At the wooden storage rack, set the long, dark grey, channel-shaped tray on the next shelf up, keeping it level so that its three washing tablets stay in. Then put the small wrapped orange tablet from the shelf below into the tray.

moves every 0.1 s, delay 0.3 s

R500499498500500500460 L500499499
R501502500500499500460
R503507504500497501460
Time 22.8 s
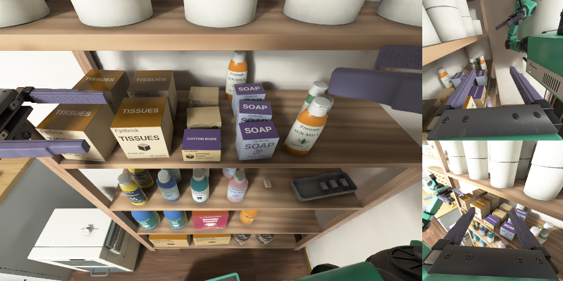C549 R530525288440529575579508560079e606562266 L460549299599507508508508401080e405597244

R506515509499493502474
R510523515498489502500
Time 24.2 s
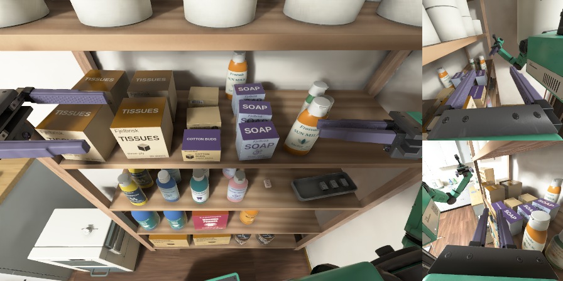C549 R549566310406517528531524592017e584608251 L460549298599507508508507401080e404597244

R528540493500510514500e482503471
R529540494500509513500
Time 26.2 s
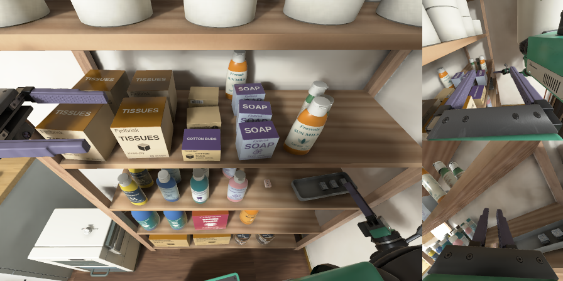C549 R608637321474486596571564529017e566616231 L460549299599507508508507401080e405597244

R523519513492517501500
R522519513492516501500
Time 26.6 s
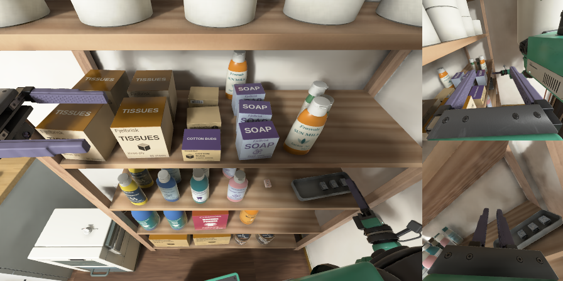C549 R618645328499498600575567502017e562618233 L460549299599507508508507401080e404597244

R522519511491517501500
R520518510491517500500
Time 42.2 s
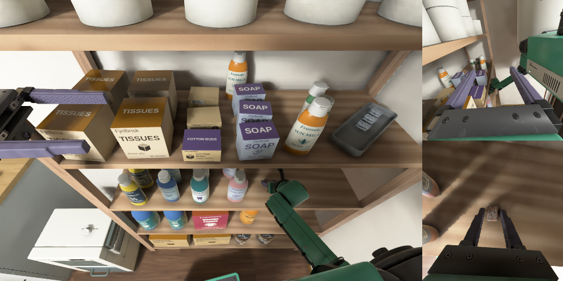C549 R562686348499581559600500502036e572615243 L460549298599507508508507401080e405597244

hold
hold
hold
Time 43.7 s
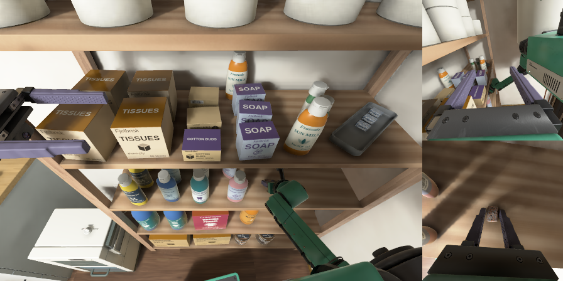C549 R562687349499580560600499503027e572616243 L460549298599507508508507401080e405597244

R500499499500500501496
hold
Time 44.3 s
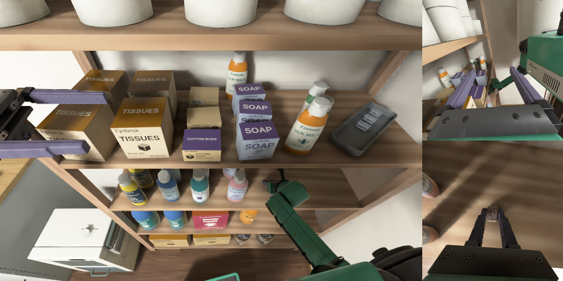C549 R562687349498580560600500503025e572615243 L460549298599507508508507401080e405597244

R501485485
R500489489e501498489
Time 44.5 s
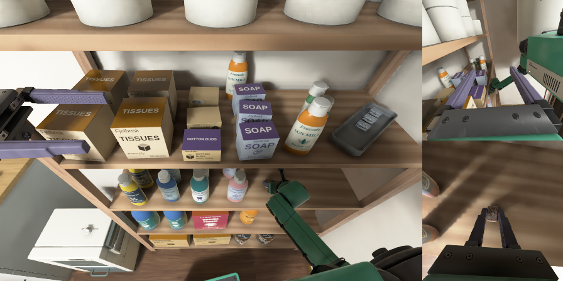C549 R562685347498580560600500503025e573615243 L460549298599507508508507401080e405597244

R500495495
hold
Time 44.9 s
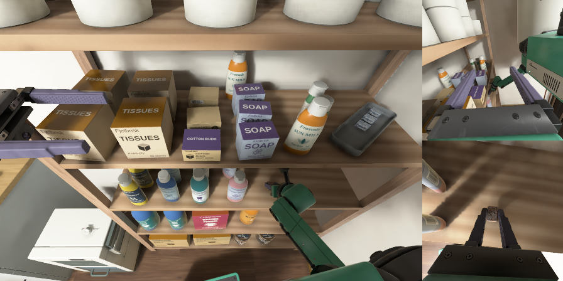C549 R562680342498580560600500503025e575613237 L460549298599507508508507401080e405597244

R504498497500501499500
R508497495501503498500
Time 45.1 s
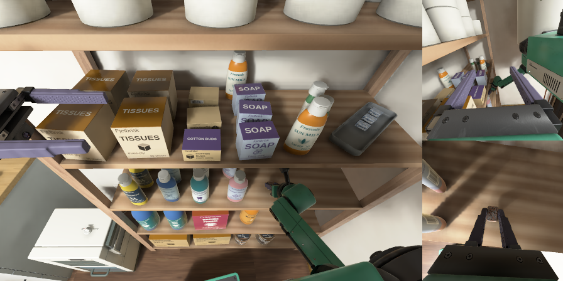C549 R562680342498580560600500503025e575613236 L460549299599507508508507401080e405597244

R512496493502505497500
R518494492502507495500
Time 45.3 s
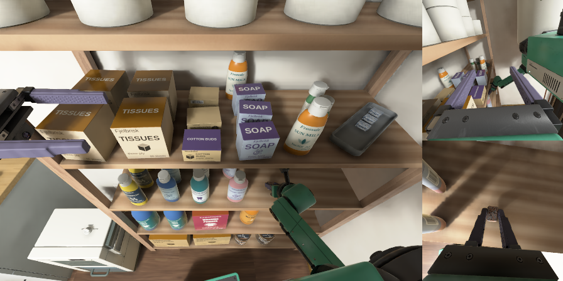C549 R563680342499580560600500502025e575613236 L460549298599507508508507401080e405597244

R526491489503510493500
R533490485504513491500
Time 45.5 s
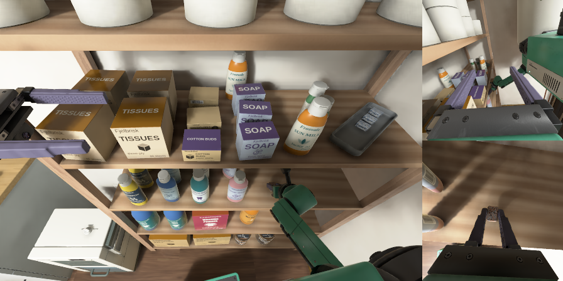C549 R565680341502580560600498500025e574613235 L460549298599507508508507401080e405597244

R537489482504514489500e482502482
R538488482504514489500e480502485
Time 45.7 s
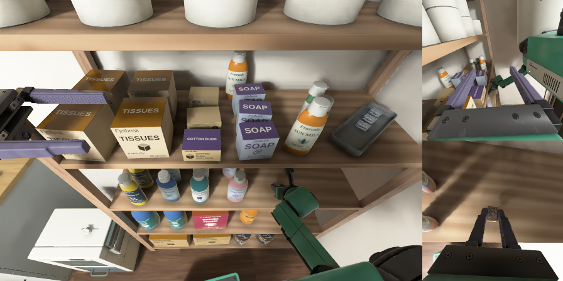C549 R569678339509579561600494494025e573613233 L460549298599507508508507401080e405597244

R538488482504515490500
R538489482504515489500
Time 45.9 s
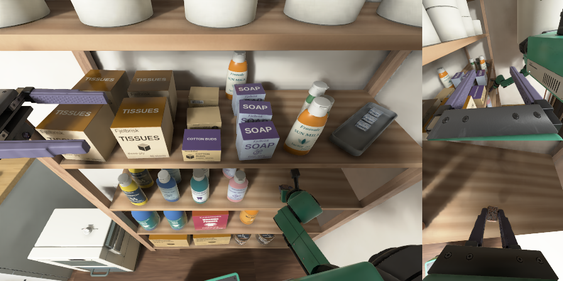C549 R577676336521576562598487483025e571613229 L460549299599507508508507401080e405597244

R537488482504514489500
R537488482504514490500
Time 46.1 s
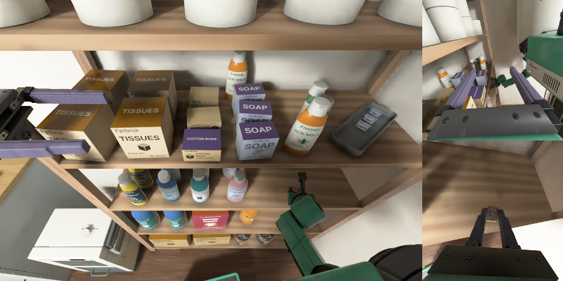C549 R585674332533572561594480472025e567614225 L460549299599507508508507401080e405597244

R537488481504515490500
R537487481504515489500
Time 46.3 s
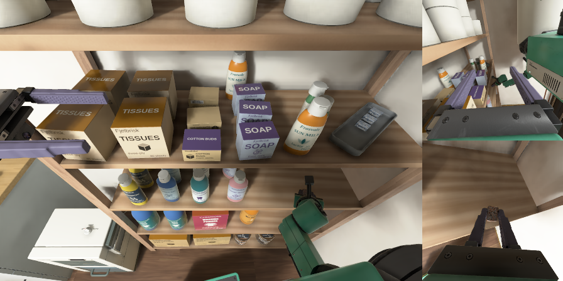C549 R594671328545567559588474461025e563614223 L460549299599507508508507401080e405597244

R535485482504514489500
R532483483504514489500
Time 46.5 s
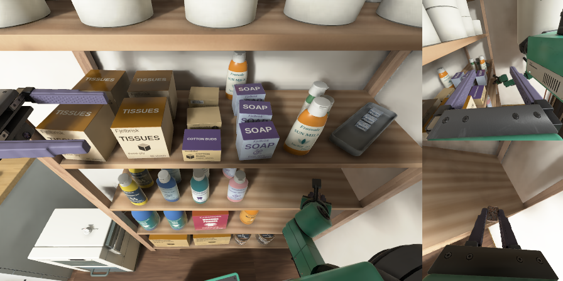C549 R602669324556562555582469451025e561614221 L460549299599507508508507401080e405597244

R529481484504514490500e492504506
R527478486504514491500
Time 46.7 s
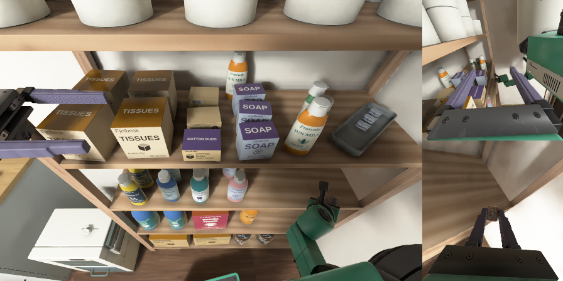C549 R610666320567555550573464442025e559614221 L460549299599507508508507401080e405597244

R526473487503511494500
R524467487502508499500
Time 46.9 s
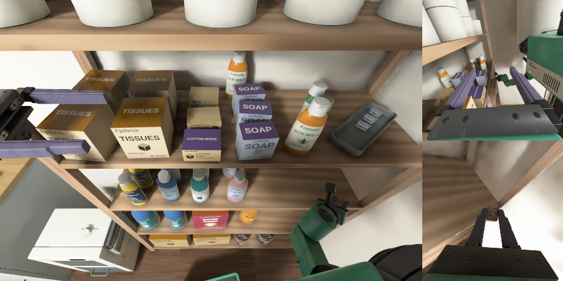C549 R616662316576548544563460433025e558614221 L460549299599507508508507401080e405597244

R521459489502504504500
R517454492501501508500
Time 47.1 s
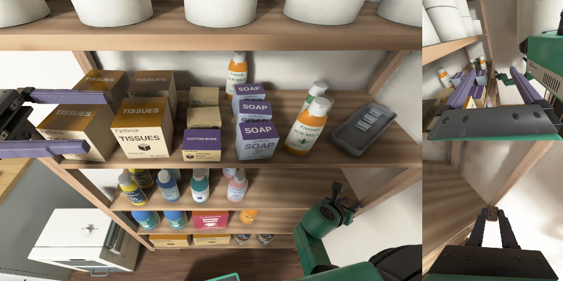C549 R622657313583542537554459426025e556615222 L460549299599507508508507401080e405597244

R511450496501500510500
R505449499501499510500
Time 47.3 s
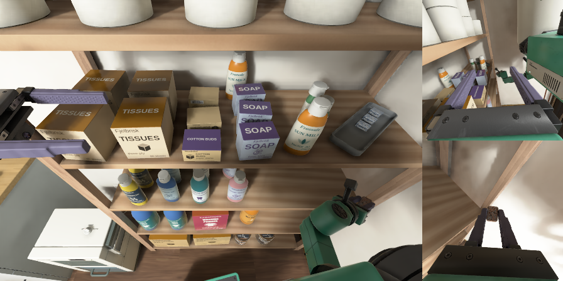C549 R627649311584542534551461423025e556615222 L460549299599507508508507401080e405597244

R503449501500499509500
R503449501500499509500
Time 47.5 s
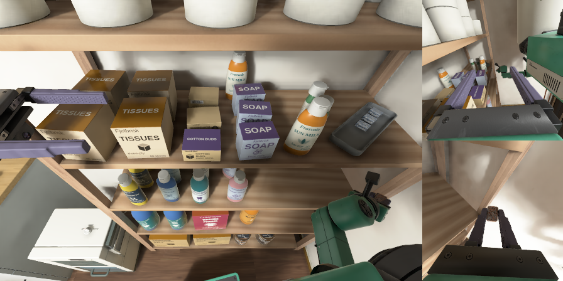C549 R630638310581548534553465423025e558614220 L460549299599507508508507401080e405597244

R503448500500499509500e524501527
R503449500501499509500e527499535
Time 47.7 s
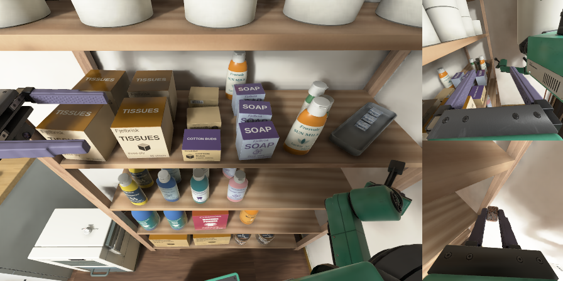C549 R631627310577553536557470423025e562613221 L460549299599507508508507401080e405597244

R499452505501499510500e531496543
R494457512500497511500e531490548
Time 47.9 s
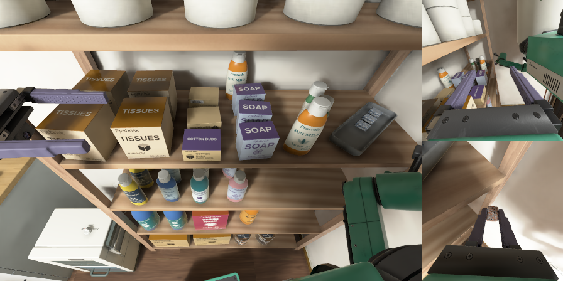C549 R632616310572559536559474424025e567613225 L460549299599507508508507401080e405597244

R486471520499492510500e526487537
R479487527498487508500e523485518
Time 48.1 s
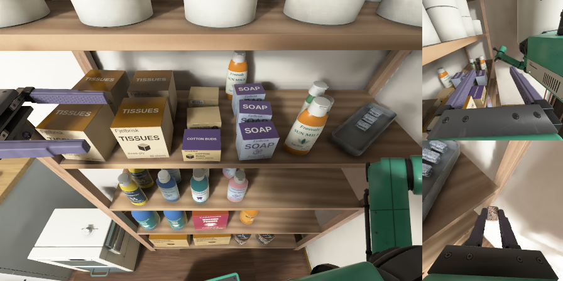C549 R632604311568563538562479424025e573613232 L460549299599507508508507401080e405597244

R474497532499484508500e524482505
R471502535499483508500e525479501
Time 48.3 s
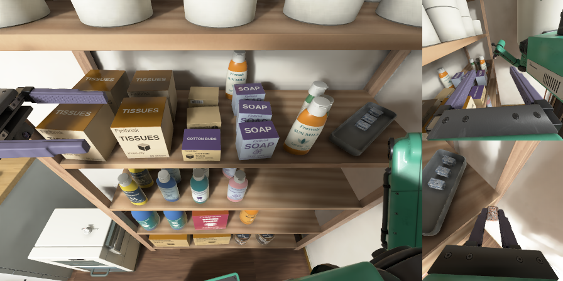C549 R630596314561569540566484427025e580611242 L460549299599507508508507401080e404597244

R469504536499483508500e523477502
R469505536499484508500e520477506
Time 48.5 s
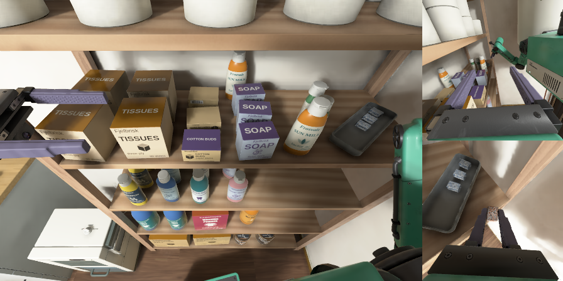C549 R625594321552573545574486435025e585608247 L460549299599507508508507401080e404597244

R473505533499486508500e516480508
R477504527500488507500e510486509
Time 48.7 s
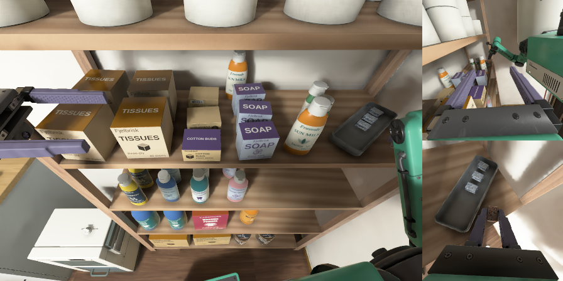C549 R618594329542576549583490445025e591603247 L460549298599507508508507401080e405597244

R484502518501492504500
R491501509501495502500
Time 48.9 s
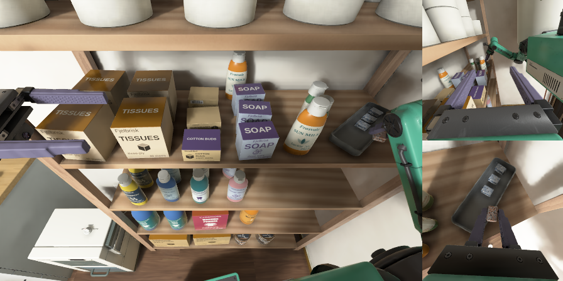C549 R612596337532579553589494455025e595598249 L460549299599507508508507401080e404597244

R496500503
R498500500500499501500
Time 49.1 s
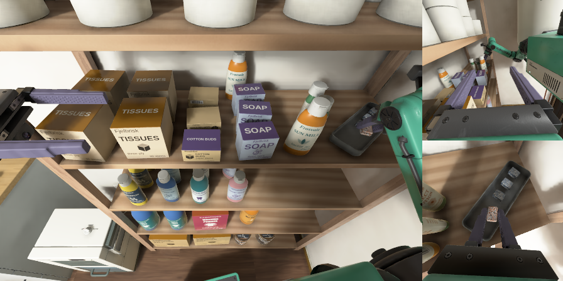C549 R607596343524580554593498462025e598594251 L460549299599507508508507401080e404597244

hold
hold
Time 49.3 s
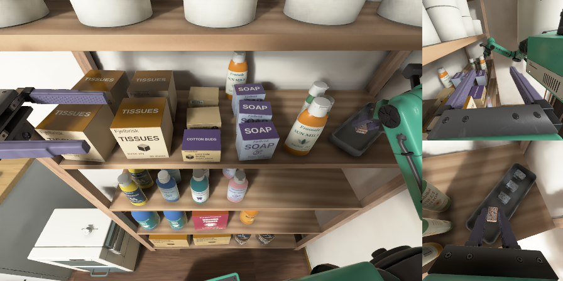C549 R606597344522580556594499465025e598594252 L460549298599507508508507401080e405597244

R501505499
R500511498
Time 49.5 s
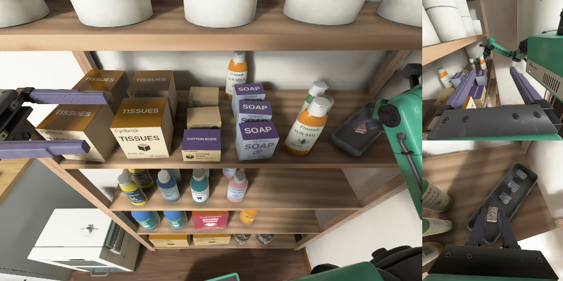C549 R606597345521581555594500465025e598593252 L460549298599507508508507401080e405597244

R500514498
R500514498
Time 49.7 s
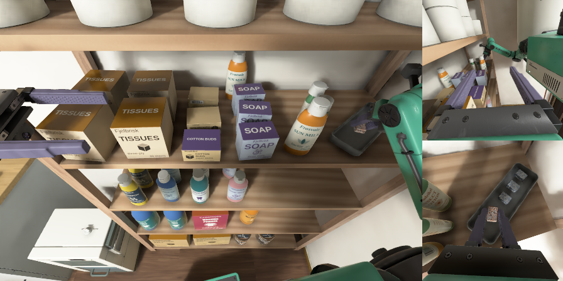C549 R606597345521581556594500465025e598593252 L460549298599507508508507401080e404597244

R500513499
R500512499500500500510
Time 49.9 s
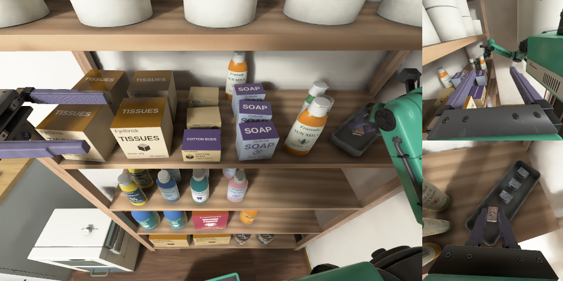C549 R606600345521581555594500466025e598594251 L460549298599507508508507401080e404597244

R500507498500500500509
hold
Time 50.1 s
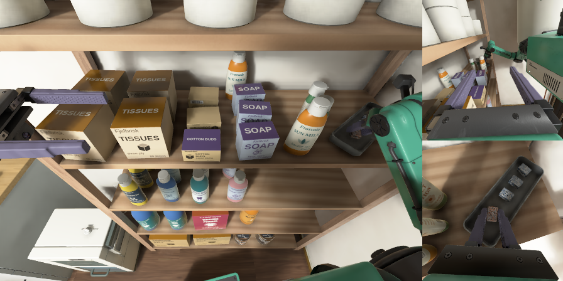C549 R606603345521581555594500465025e597596250 L460549298599507508508507401080e404597244

hold
hold
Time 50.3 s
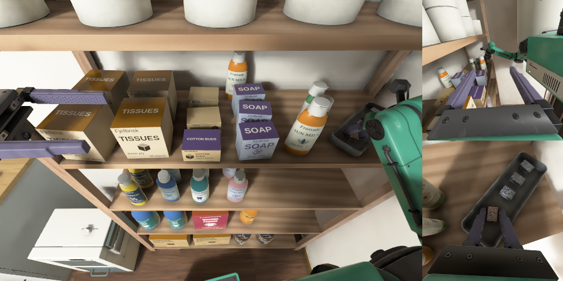C549 R606606345521581555594499465035e596597248 L460549298599507508508507401080e404597244

hold
hold
R500493499
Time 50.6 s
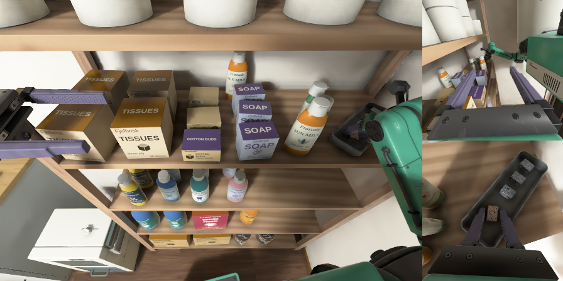C549 R606606344521581555594500465034e596597248 L460549298599507508508507401080e405597244

R500487499
R500481499
R501478497500501501540
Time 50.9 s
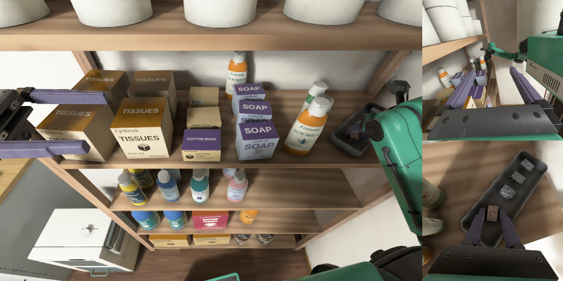C549 R606606344521581555594500465034e596597248 L460549298599507508508507401080e404597244

R507484490500502503540
R516492481500502504540
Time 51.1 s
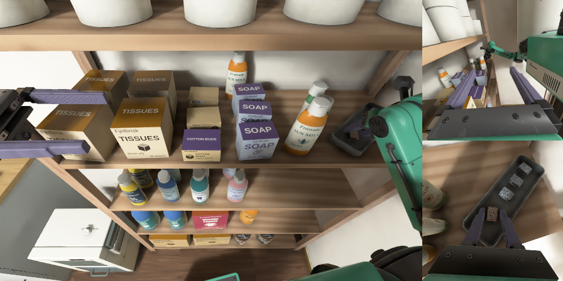C549 R606603345521581555594500465034e597596249 L460549298599507508508507401080e404597244

R525495471499504507540e499503485
R532495463499506509540e504496478
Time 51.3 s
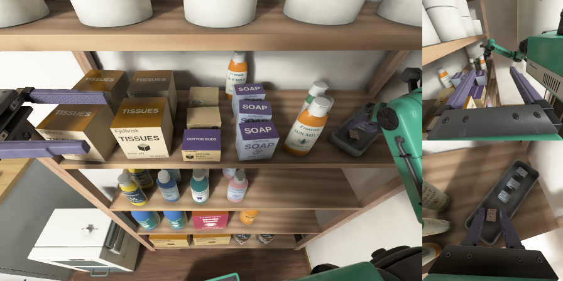C549 R607598344520581555593501464034e598594251 L460549298599507508508507401080e405597244

R535494460499506509540e505492474
R533494462499506509525e505489476
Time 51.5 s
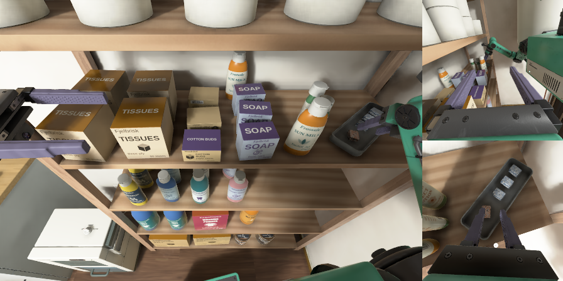C549 R611597339518582555593505463034e597596250 L460549298599507508508507401080e405597244

R525495471499505507500e505488481
R516496481499503505500e504491487
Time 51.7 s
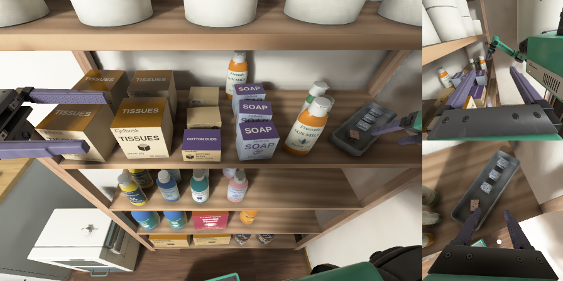C549 R618596331515583554590511458070e598595245 L460549298599507508508507401080e405597244

R508498491499502502500e503495494
R502499497
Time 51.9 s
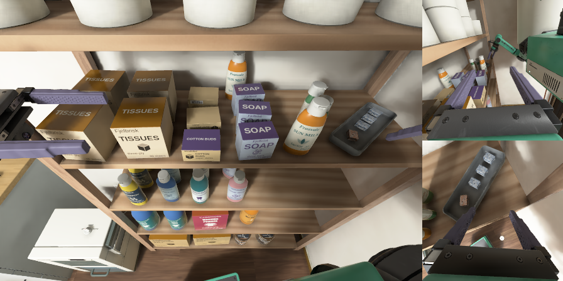C549 R625595323511584553588517455079e598593240 L460549299599507508508507401080e404597244

hold
hold
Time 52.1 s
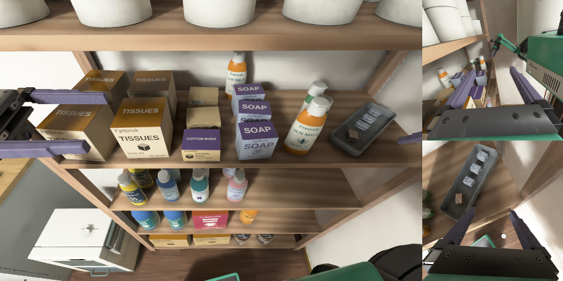C549 R628594320509585552586520453079e599591237 L460549299599507508508507401080e404597244

hold
hold
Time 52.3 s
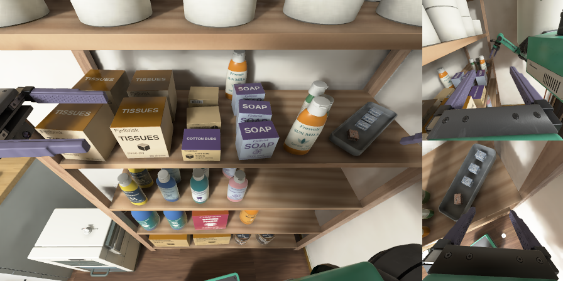C549 R628594320510585552586519452079e599590236 L460549299599507508508507401080e404597244

R499499498
R499499498
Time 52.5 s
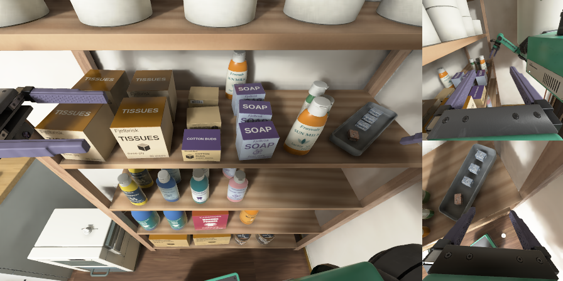C549 R628594320510585552586519452079e600590236 L460549299599507508508507401080e404597244

hold
hold
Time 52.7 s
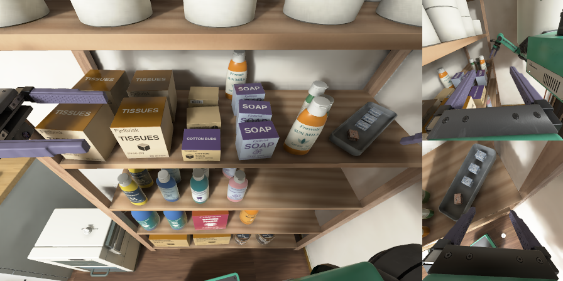C549 R628594320510585552586519452079e599590236 L460549299599507508508507401080e404597244

hold
hold
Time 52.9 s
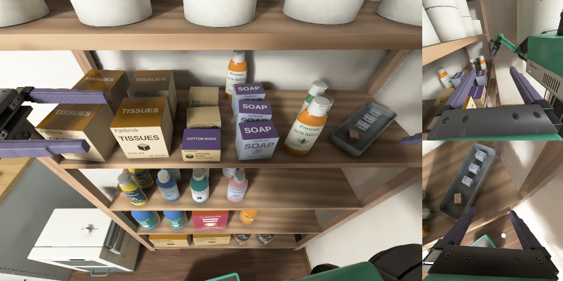C549 R628594320510585552586519452079e599591236 L460549299599507508508507401080e404597244

hold
hold
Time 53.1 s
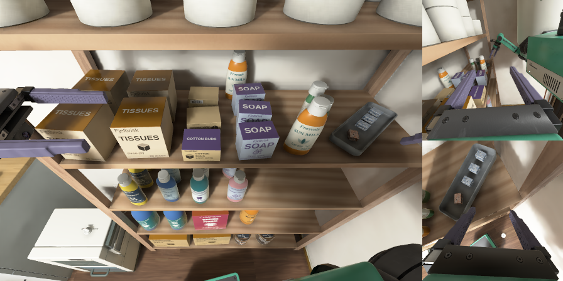C549 R628594320510585552586519452079e599591236 L460549299599507508508507401080e404597244

hold
hold
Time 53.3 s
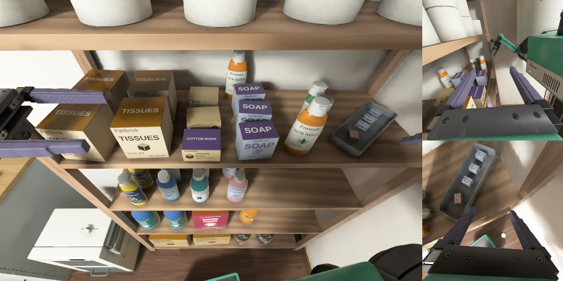C549 R628594320510585552586519452079e599591236 L460549299599507508508507401080e404597244

done
